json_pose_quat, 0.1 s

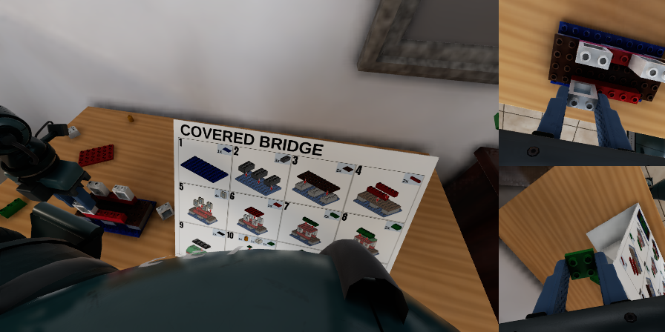R 440 -205 332, 1 1 -100, -99 16 -1, 31. L 197 458 90, 1 0 -100, 20 -98 0, 31. Base. Head 22 50. Camera 100 28 513, 59 24 -77, 37 -93 0
{"right": {"position": [0.440, -0.205, 0.332], "rotation": [0.005, -0.648, 0.762, 0.001], "gripper": 0.031}, "left": {"position": [0.197, 0.458, 0.090], "rotation": [0.001, -0.995, -0.102, -0.005], "gripper": 0.031}, "base": [0.000, 0.000, 0.000], "head": [0.380, 0.878]}

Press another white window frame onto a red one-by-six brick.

{"right": {"gripper": 0.000}, "left": {"gripper": 0.000}, "head": [0.379, 0.878]}
